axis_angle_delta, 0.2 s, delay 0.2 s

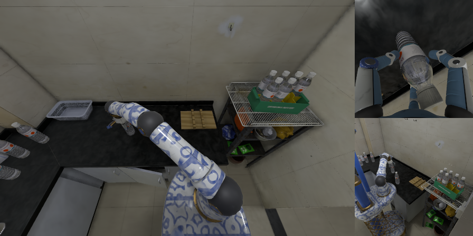R 527 530 154, 30 14 -94, 86 39 33, 71, tips 0 -43 147, 38 22 147, -38 21 147. Base. Head 0 52. Camera 16 151 850, 62 0 -78, 0 -100 0

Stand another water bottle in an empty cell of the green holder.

position: 0.0 0.0 0.0; gripper: 5.7; thumb: 0.0 0.4 0.0; index: -0.8 -0.5 0.0; middle: 0.7 -0.4 0.0
base: 0.0 0.0 0.0
head: -0.1 -0.1
